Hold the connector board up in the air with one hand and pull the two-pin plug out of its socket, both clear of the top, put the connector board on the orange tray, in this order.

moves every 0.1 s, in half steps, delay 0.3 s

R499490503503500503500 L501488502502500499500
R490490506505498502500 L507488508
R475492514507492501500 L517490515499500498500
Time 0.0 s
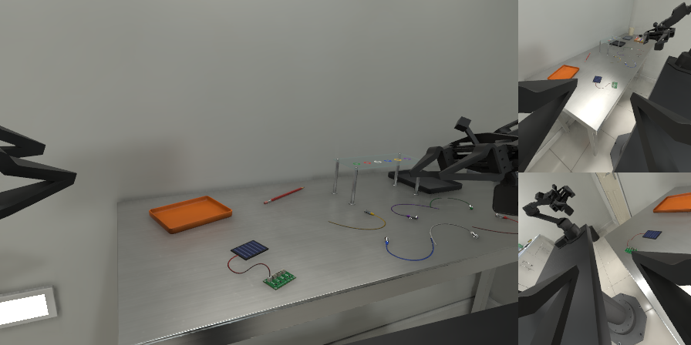C517 R563532376404522484492532594066 L454520322556531577577516438066

R452498526513484499500 L536502531492502501500
R427508538519474499500 L555520547485502506500
R406518546525466497500 L575540565479502513500
R393526549526460496500 L591558576474504517500
R384528550528458495500 L599566581471504520500
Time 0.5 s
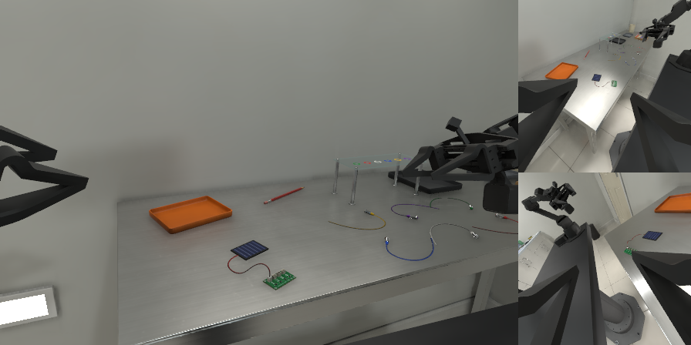C517 R558533379405524479487529595066 L457524325555537575576514437066

R382532549528458495500 L601572585470504521500
R381534548528458495500 L602574584470506521500
R380536546527456493500 L604578583471508525500
R380536539528456495500 L605582581471510525500
R379538531528456495500 L605584579472512526500
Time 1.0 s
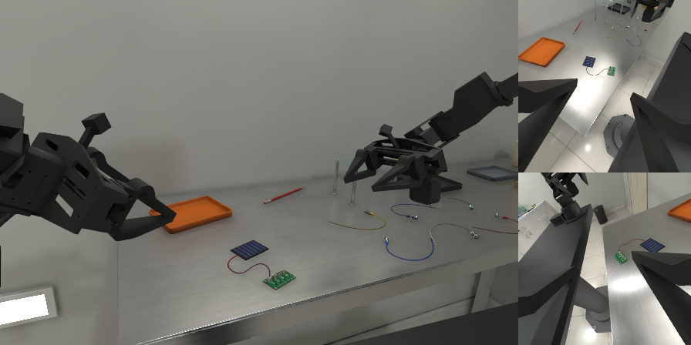C517 R537541388415534460463515592066 L474540340551559562574506433066

R389536519526460496500 L600584577473510524500
R401530505525464497500 L594584574471508520500
R422520494519472499500 L583578568473506517500
R442508491515480500500 L572568557475506514500
R462498491512488502500 L556550544482504509500
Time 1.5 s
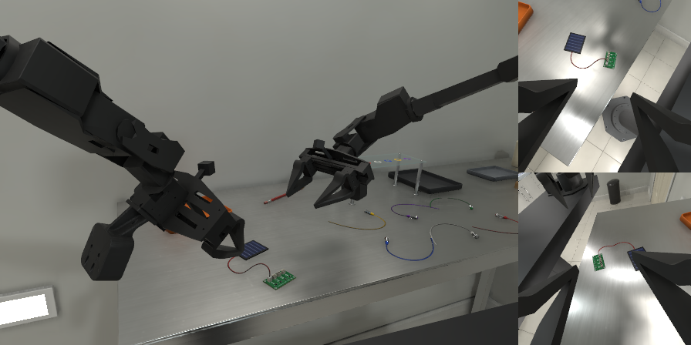C517 R516552394430545445440505580066 L493559354542580544570502429066

L542530530490504506500
L530512520
hold
hold
L514482507503500497500
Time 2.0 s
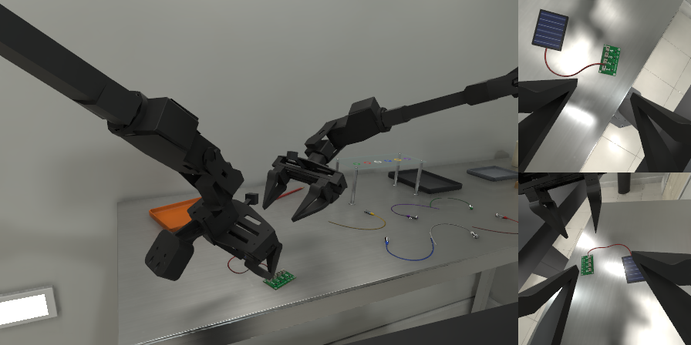C517 R510556392436550442433501574066 L501573361535589530568498427066

hold
L514480507503500497477
L520486512
L526492517505498496500
L535502523507496495500
L542512529507494495500
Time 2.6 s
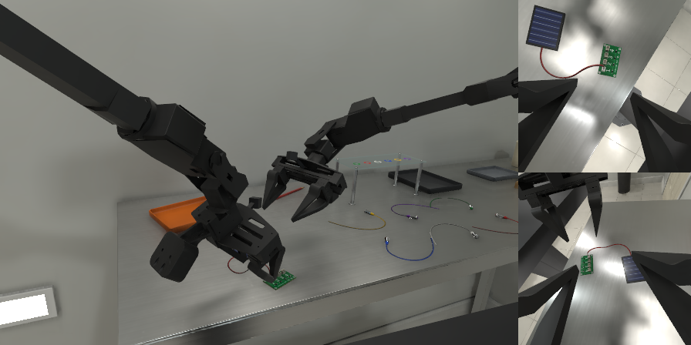C517 R510556392436550442433501574066 L501573362535589530568498427044

L542516529507494497500
L538516526
L532510522506498498500
L526504517
hold
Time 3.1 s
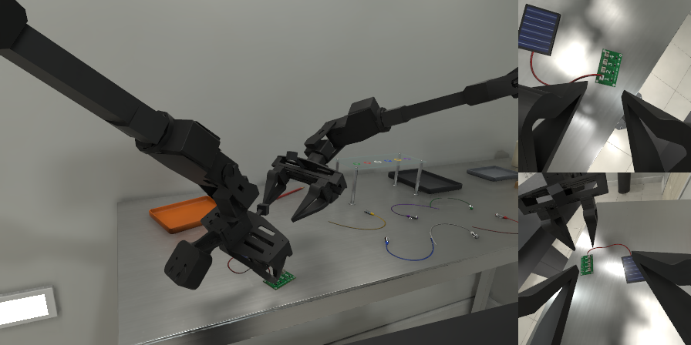C517 R510556392436550442433501574066 L505578364534589531571498429043

hold
L515482511504500494496
L514482509
L513482510505500496494
hold
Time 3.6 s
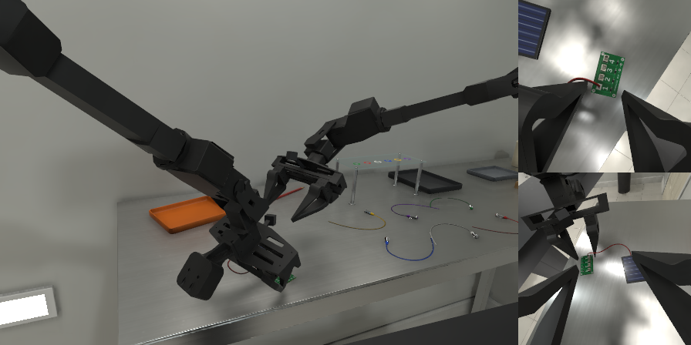C517 R510556392436550442433501574066 L507582366532589532572499430043

L511482511505500496495
hold
hold
hold
R490476502500500504460 L509456516506498493493
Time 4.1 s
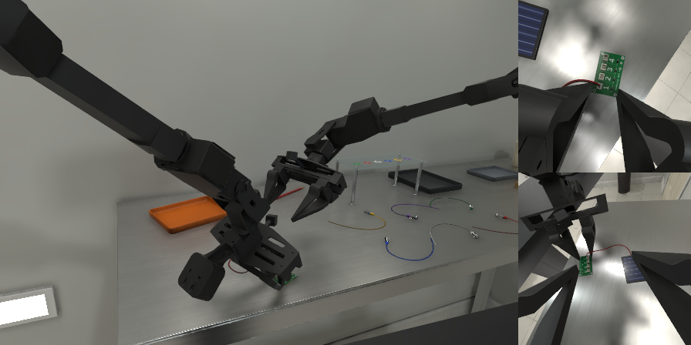C517 R510556392436550442433501574066 L508582366533589532571499430030

R488474503 L507432523510496492490
R487474501498500505500 L500412526511498489500
R486474501499502507500 L492394533514500486500
R483474500496502506500 L484382556519502484500
R481476501494504507500 L477384576522500480500
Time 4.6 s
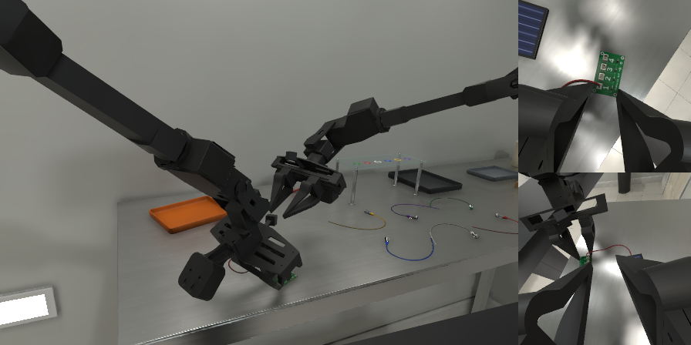C517 R509556392436550441433502574026 L508580366533589532572498431029

R477476503492504507500 L472396587522500480500
R477476501492504507500 L474408590522500480500
R475474501490504508500 L478436575
R476474499490506508500 L486462557511498489500
R476474499492504507500 L495476536
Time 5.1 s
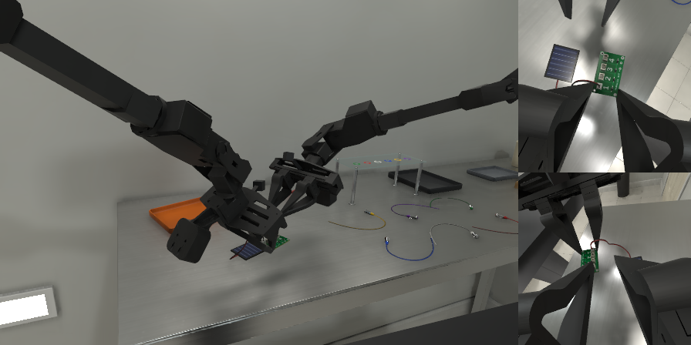C517 R507556393434546440435505576026 L503568376540583538570499428029

R478474498494504507500
R480474497496502506500 L504478511505500496500
R482474499497502508500 L507470508
L507468506
hold
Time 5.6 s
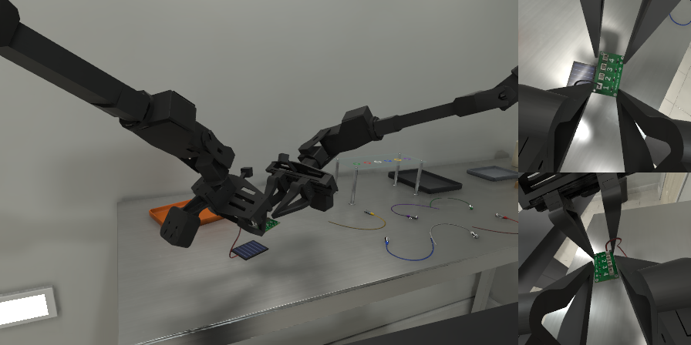C517 R505556393432542439437510577026 L500567382543581541570499429029

R489474500502500506500
hold
R488474498502500506485
R484478493
R478480487
R472484483
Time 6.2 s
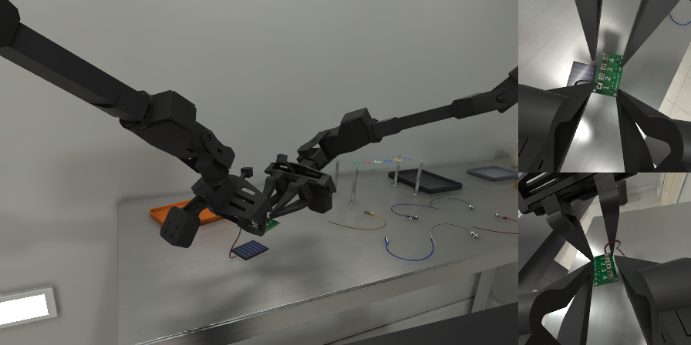C517 R504556393431540439438511577023 L500567382543581541570499429029

R468484480
R471482481
R474482484
R478480489
R481478495
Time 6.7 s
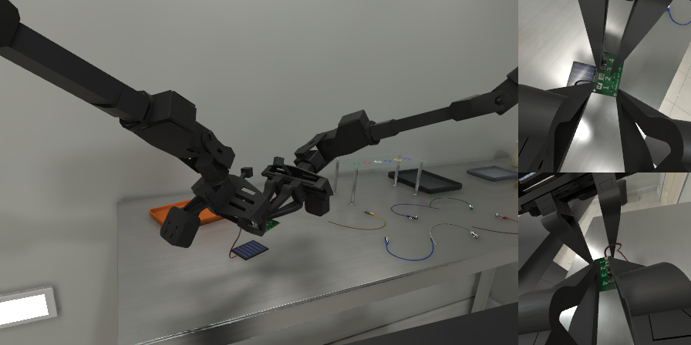C517 R502558390431540439438511577011 L500567382543581541570499429029

R483476496
hold
hold
hold
R488476498
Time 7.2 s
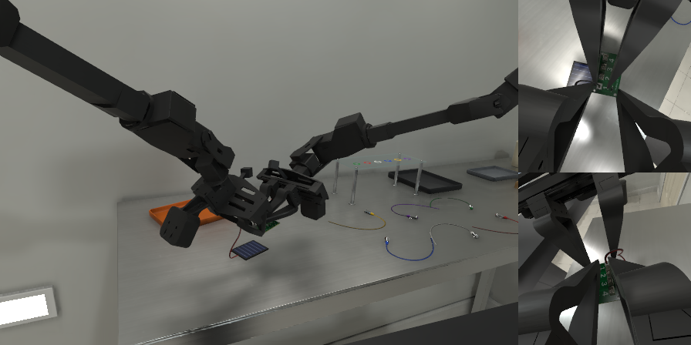C517 R500558389431540439438511578011 L500567382542581540570499429029

R487476499
hold
hold
hold
R488474498
R488474498502500506489
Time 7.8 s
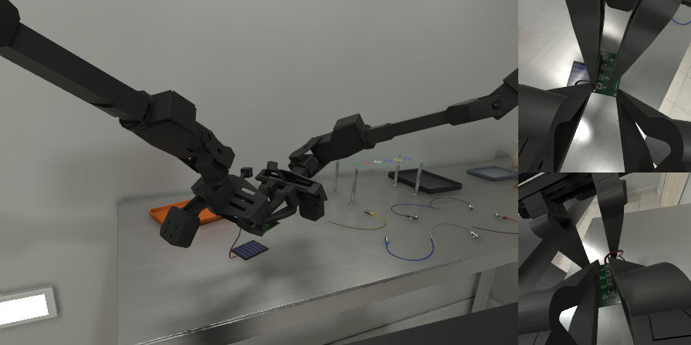C517 R500559389431540439438511577011 L500567382542581540570499429029

hold
hold
hold
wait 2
R490464496503500507500 L506478509505500496500
R490452496504500509500 L506488509503500497500
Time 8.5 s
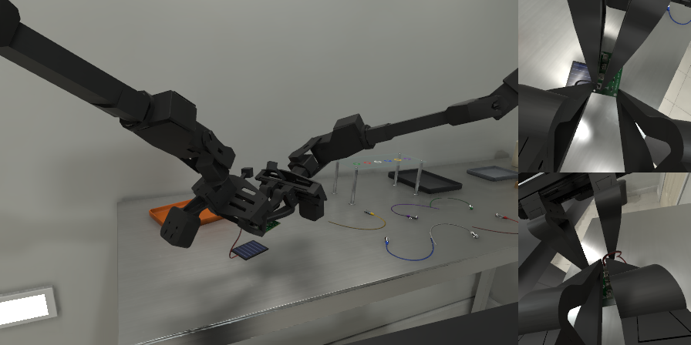C517 R499559389431540439438511578004 L500567382542581540570499429029

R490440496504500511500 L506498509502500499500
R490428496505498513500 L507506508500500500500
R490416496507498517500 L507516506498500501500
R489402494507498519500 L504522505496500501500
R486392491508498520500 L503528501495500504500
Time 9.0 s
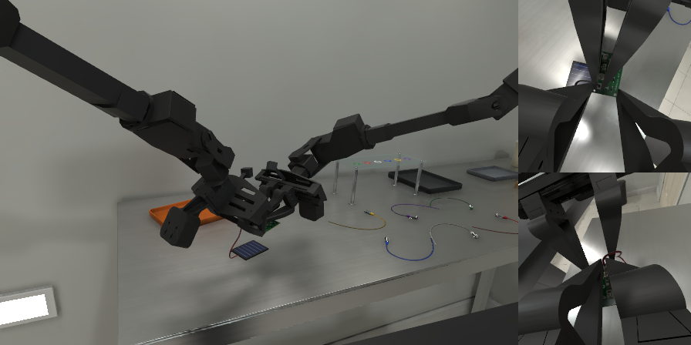C517 R499559389431540440438511578004 L500567382543581540570498429029

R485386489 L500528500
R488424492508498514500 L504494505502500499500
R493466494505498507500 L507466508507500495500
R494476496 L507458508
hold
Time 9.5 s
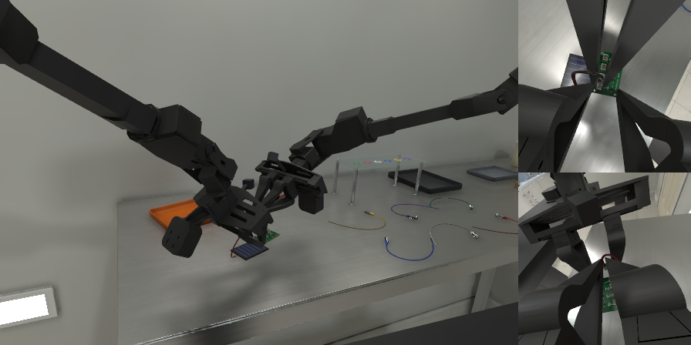C517 R499552389429538440438507578005 L500573381540584537570498429029

hold
R494476496
hold
R495474498 L505458507
R500466504502500506500 L494456502507498495500
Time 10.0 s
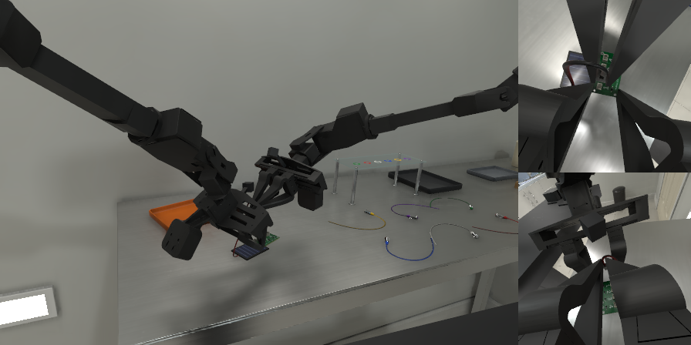C517 R499552389429538440438507578004 L500573381540584537570498429029

R507460512505500507500 L483454494507494495500
R514462518507502506500 L465448482507492495500
R521468520508502503500 L452444472507492495500
R522478506514502497500 L441438465505492496500
R519488488521500487500 L436434465505492496500
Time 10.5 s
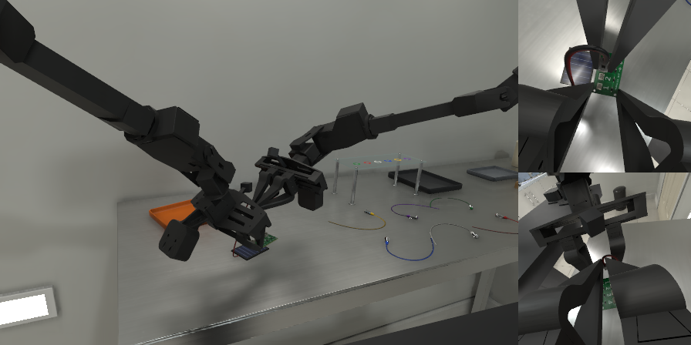C517 R499552389430538440437507577004 L499573380540584537571497429029

R514502471529500480500 L437426471505490496500
R509516458533498474500 L440420485506492498500
R502526452534496471500 L448418514
R500532452535496469500 L451424545508498499500
R500544461533496470500 L445446584507498501500
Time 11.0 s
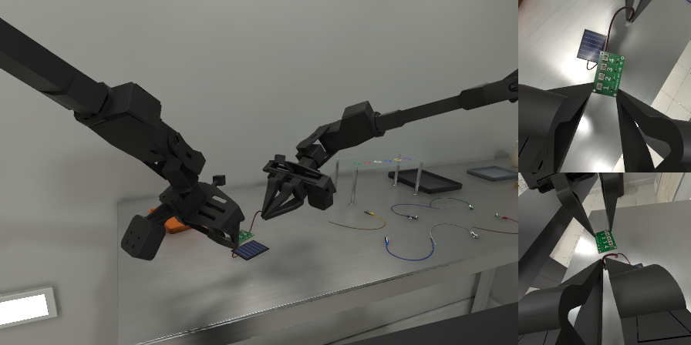C517 R504559388435553445439506579004 L487566371538584538574497433029

R501554471529496471500 L438462620506500504500
R499546481522496480500 L431482640503498507500
R501538491513498488500 L428494647503500507500
R499528498507500495500 L431492650505500507500
R498514501 L435494651507500506500
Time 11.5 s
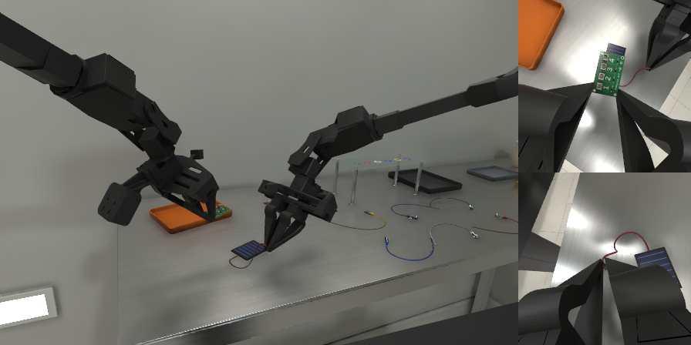C517 R505572380451575456438505578004 L476560384535585538574499433029

L439502649507500506500
L442510646505500507500
L447522631505502507500
L457528612507502506500
L470524581
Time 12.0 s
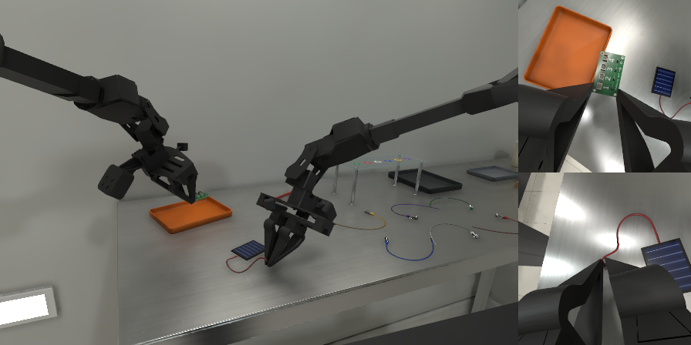C517 R506578380453578458438506579004 L463565412530587538574503433029

L483514554
L493498531507500501500
hold
hold
hold
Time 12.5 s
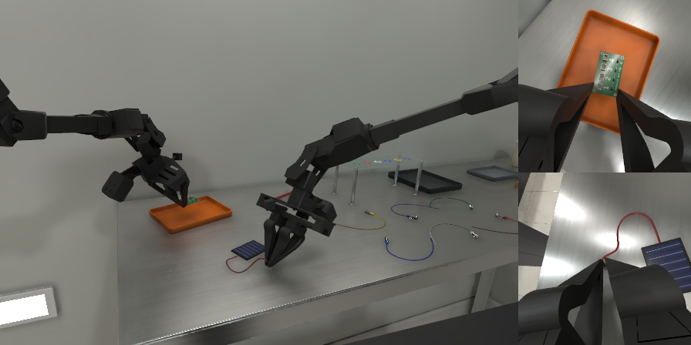C517 R506578380453578458438506579004 L457575425528588537574505433029

R495490498501500504512 L497488510506498498500
R496486501 L494504507503498497500
R504468516502500506500 L493516505
R515444533503500507500 L491524504
R535418551504500509500 L490514506
